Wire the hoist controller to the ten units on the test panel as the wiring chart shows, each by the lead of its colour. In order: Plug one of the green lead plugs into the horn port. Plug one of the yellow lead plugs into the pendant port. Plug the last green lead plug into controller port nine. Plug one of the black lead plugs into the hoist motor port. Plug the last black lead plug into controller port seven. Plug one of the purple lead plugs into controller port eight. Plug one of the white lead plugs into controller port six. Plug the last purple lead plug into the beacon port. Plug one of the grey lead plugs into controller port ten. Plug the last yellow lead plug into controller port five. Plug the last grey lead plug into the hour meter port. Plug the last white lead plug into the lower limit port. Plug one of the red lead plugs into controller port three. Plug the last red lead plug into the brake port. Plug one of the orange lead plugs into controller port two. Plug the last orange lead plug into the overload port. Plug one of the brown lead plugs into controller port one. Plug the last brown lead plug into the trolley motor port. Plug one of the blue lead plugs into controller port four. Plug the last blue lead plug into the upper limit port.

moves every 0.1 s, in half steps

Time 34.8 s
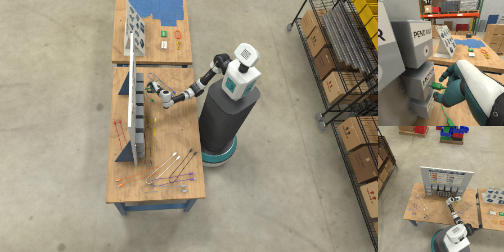C562 R471949562434573518496473596017t515525624i515569625m506544571r490541564l479539558e570947566

Rm500500502r500500502
Rm500500502r500499501
R502498501m500500502r500499501
R500498500
hold
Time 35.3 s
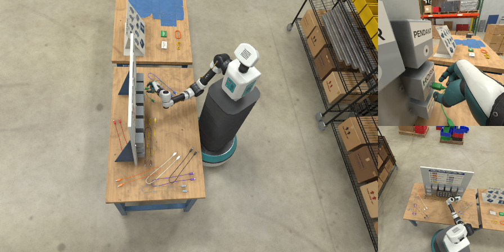C562 R471949562434573518496473596017t515525624i515569625m506543574r490540566l478539559e570947566

hold
hold
R527484497
R549470495
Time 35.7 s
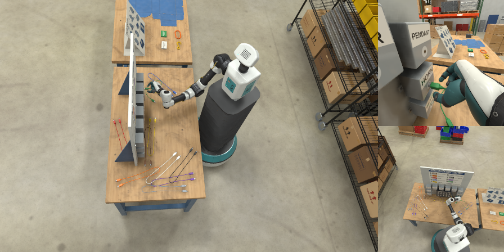C562 R474947562434573517496473596017t515525624i515569625m506543574r490540566l478539559e571947566

R561462494
R559460498503500500500
R554460523516498500500
R549466553528494498500
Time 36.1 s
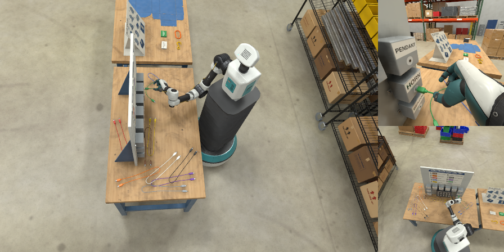C562 R485940564434572521495467594017t515525624i515569625m506543574r490540566l478539559e578950566

R539478578538492496500
R529488589544492495500
R521492584544494495500
R517494572538494496500
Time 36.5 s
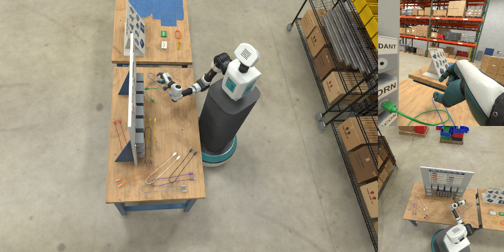C562 R490938581435566536488444582017t515525624i515569625m506543574r490540566l478539559e584954584

R516494558532494496500
R512496544527494497500
R508496525517498499500
hold
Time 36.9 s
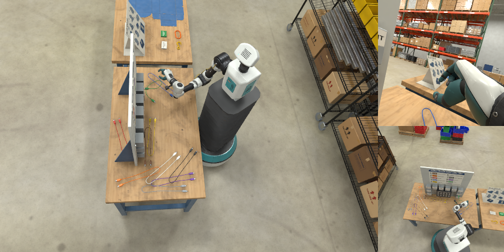C562 R492937591435560546484430569017t515525624i515569625m506543574r490540566l478539559e587953598

hold
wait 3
R501498498
hold
R501498498
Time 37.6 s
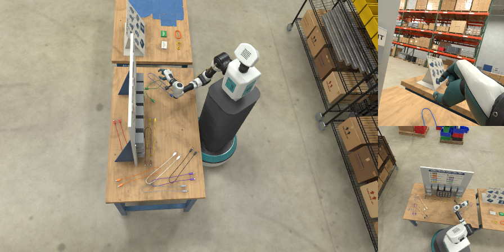C562 R492937591435560546484430569017t515525624i515569625m506543574r490540566l478539559e587953598

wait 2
B501502499
B504510496
B507522492
B511533488
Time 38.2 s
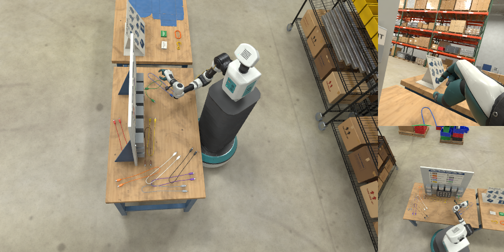C562 R493938591435560546485430570017t515525624i515569625m506543574r490540566l478539559e589953594

B514544484
B517552481
B519558479
B521561477
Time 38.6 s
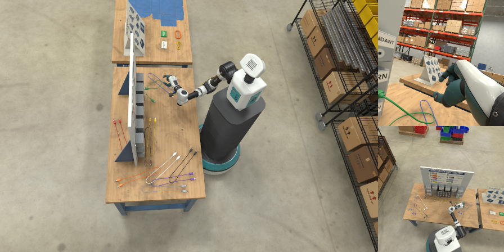C562 R504937575438560550489430570017t515525624i515569625m506543574r490540566l478539559e599953575

B521562477
B521562477
B520558478
B519555479
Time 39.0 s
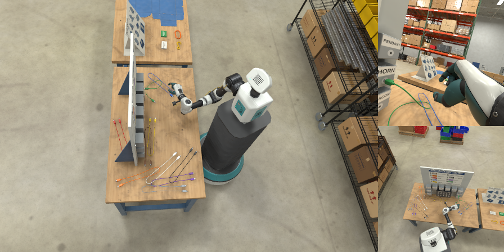C562 R514937558441560554494430571017t515525624i515569625m506543574r490540566l478539559e609953553

B516548482
B512537486
B509528490
B505516494
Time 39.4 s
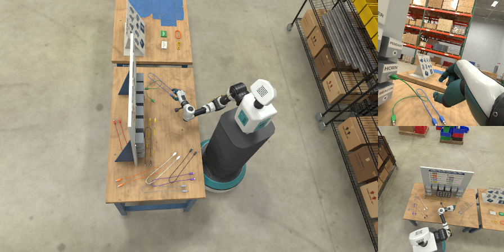C562 R521937546444560557497429571017t515525624i515569625m506543574r490540566l478539559e614953537

hold
hold
hold
hold
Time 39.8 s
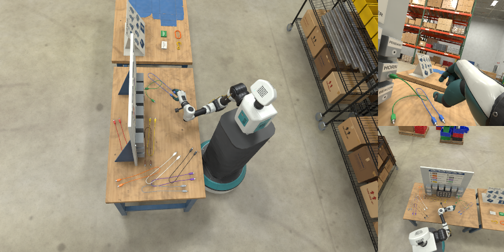C562 R521938546444560557497430571017t515525624i515569625m506543574r490540566l478539559e615953536

hold
hold
hold
R500498500
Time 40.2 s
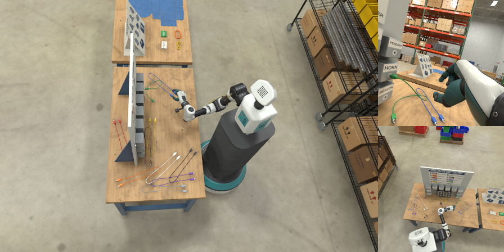C562 R521937545444560557497430571017t515525624i515569625m506543574r490540566l478539559e615953535

hold
hold
E499500
E486498
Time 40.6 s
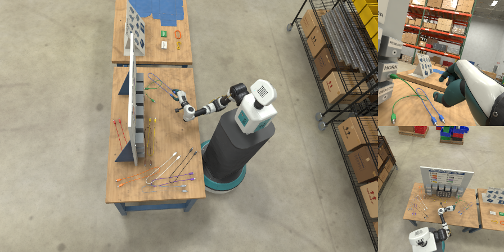C562 R521937546444560557497430571017t515525624i515569625m506543574r490540566l478539559e615953535

E459494
E426490
E402486
E398486
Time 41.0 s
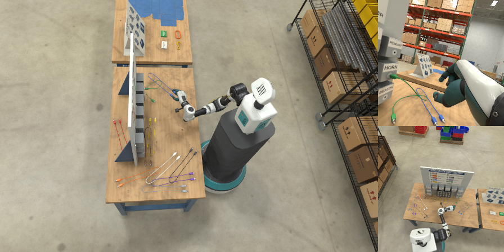C562 R521937546444560557497430571017t515525624i515569625m506543574r490540566l478539559e615953535

E414488
E446492
hold
hold
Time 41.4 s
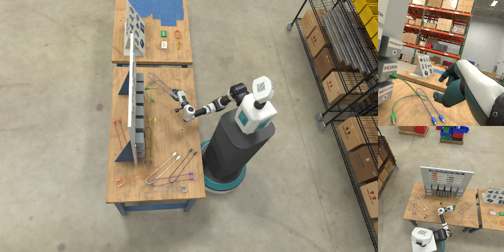C562 R521937546444560557497430571017t515525624i515569625m506543574r490540566l478539559e615953535

hold
hold
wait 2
R490504488504496488500
R475514477507490474500
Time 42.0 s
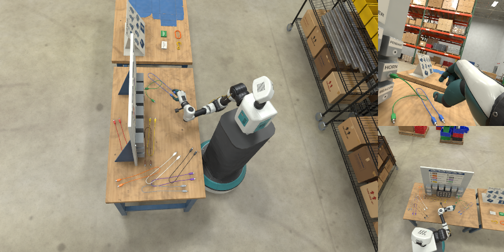C562 R521937546444560557496429571017t515525624i515569625m506543574r490540566l478539559e615953535

R465520465509486464500
R461526461511482458500
R459526457513480454500
R459528457513478454500
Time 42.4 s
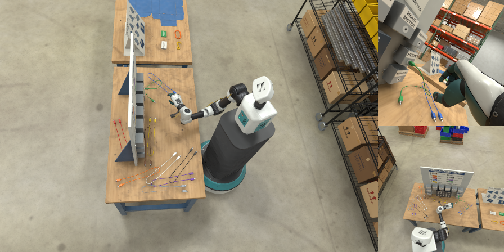C562 R514943539456570557469429564017t515525624i515569625m506543574r490540566l478539559e610953526

R459528455513478454500
R461530455513478454500
R461528455513476454500
R463528455511476456500
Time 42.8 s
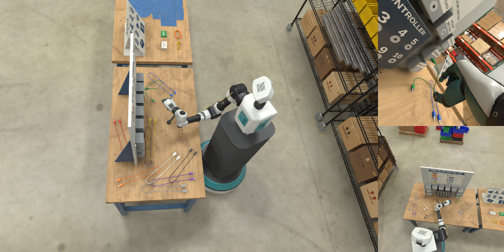C562 R504951528475577559434442548017t515525624i515569625m506543574r490540566l478539559e603952517

R465528455513476456500
R467528455513474456500
R467528455513474458500
R467528455511472458500
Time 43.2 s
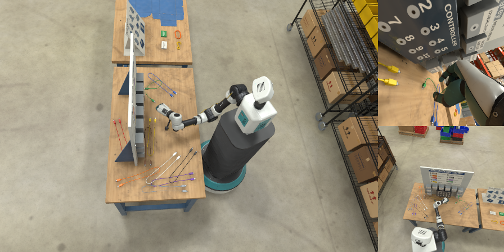C562 R497958519490577563411464529017t515525624i515569625m506543574r490540566l478539559e596949508

R469526457511472458500
R469526457511472460500
R471528461509472464500
R477530469507476470500
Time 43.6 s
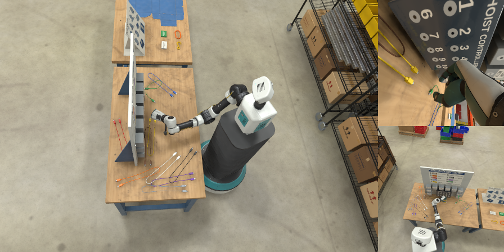C562 R491963511499574567401488511017t515525624i515569625m506543574r490540566l478539559e589943501

R488540480504484480500
R496546490
R502532498
R504510498500500500500
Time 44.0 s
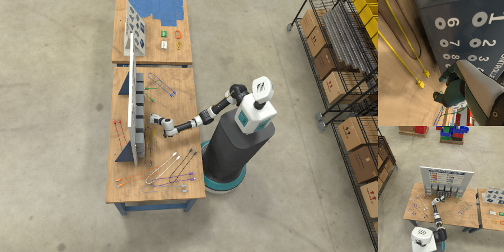C562 R488973508501572569400500502017t515525624i515569625m506543574r490540566l478539559e587942500

hold
hold
R502496500
hold
R502494502
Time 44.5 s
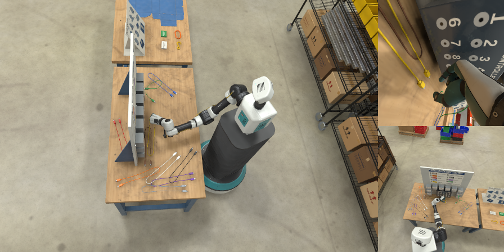C562 R488973508501572569400500502017t515525624i515569625m506543574r490540566l478539559e587942500

hold
hold
R504496500
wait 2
R504506500
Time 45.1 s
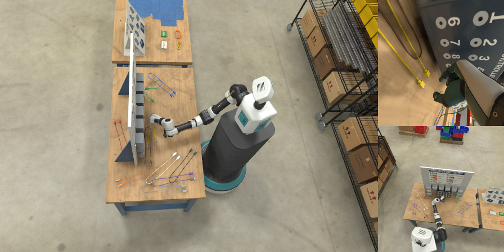C562 R489973508501572569400500502017t515525624i515569625m506543574r490540566l478539559e587942500

R504518500
R504528502500498502500
R504532502
R504534504
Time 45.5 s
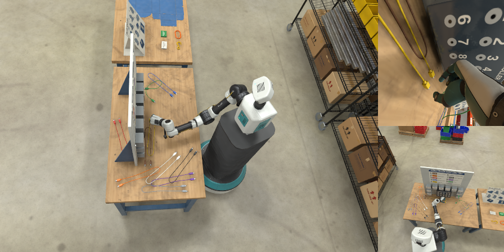C562 R489979509500572569400500501017t515525624i515569625m506543574r490540566l478539559e588943501

R502532504
R500528504
R500524504
R502518502
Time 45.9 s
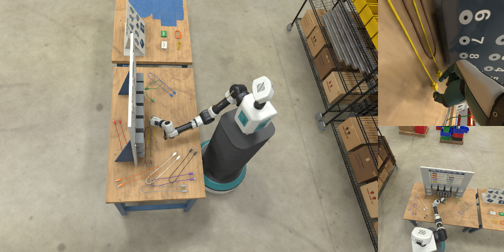C562 R489986510500572569400500501017t515525624i515569625m506543574r490540566l478539559e588943501

R502514502
hold
R502500500
R502496500
hold
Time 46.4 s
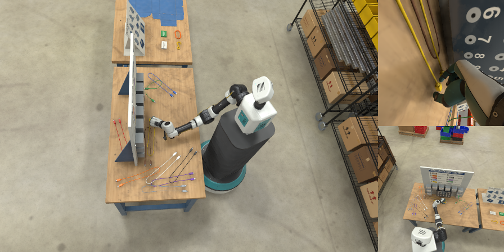C562 R489988510500572569400500501017t515525624i515569625m506543574r490540566l478539559e588943501

Rt500504501i500494500
hold
Rt500504500i500494500
Rt500506500i501494500
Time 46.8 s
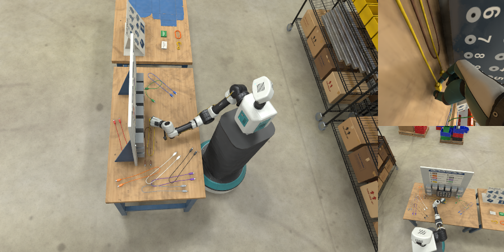C562 R489988510500572569400500501009t515529625i515562626m506543574r490540566l478539559e588943501

Ri501494500
Rt500505500i501494500
Rt500502499i500498499
Rt501507498i501493498m500500499r500500499
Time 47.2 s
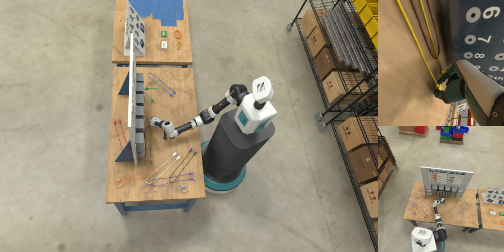C562 R489988510500572569400500501005t515532625i516559626m506543574r490540566l478539559e588943501

Rt501512496i502488495m500500497r500500497l501501497
Rt502515495i503485494
Rm500500497r500500497
Ri502486495m500500497r500500497l500500498
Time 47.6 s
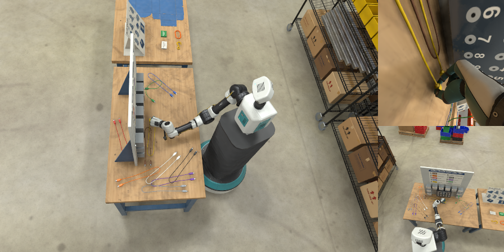C562 R489988510500572569400500501003t515533624i517558625m506544571r490540563l479540556e588943501

Rm500500497r500500497l500500498
Rm500500497r500500497l500501498
hold
R502492498t502517494i503483493m500500497r500501497l500501498
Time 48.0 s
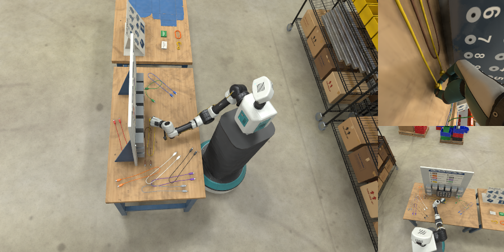C562 R489988510500572569400500501003t515533624i516558625m507544567r490540559l479541554e588943501

R502474498t502524491i504476489m500500497
R502450500t503525491i504475489m500500497l500501498
R504430500502500500500m500501498r499501498
R506418498t504524490m500501498l500500499
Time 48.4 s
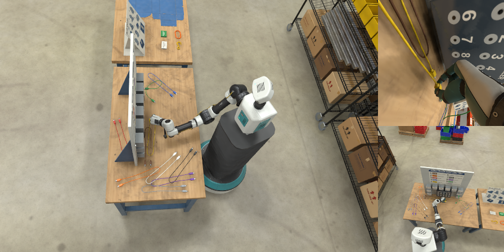C562 R489978510500572570400499501002t514534624i517558626m507544564r490541557l478542552e588943501

R508410492504500500500
R510402488506500500500i503475488r500502499
R512400486508500500500
R514402488508502500500
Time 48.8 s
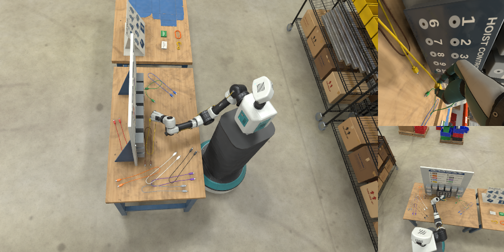C562 R490958508500569572400499500002t514534624i517558626m507545563r490543556l478542551e587942499

R514402488506502500500
R514400488506500500500
R514402488506500500500
R514400486506500500500
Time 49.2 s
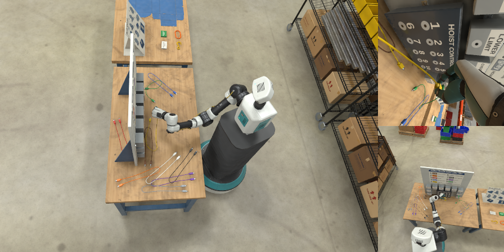C562 R493940506500566575400499501002t514534624i517558626m507545563r490543556l478542551e584939494

R514400486508500500500
R514402488508500500500t505524490
R514400488508502500500
R514402488506502500500
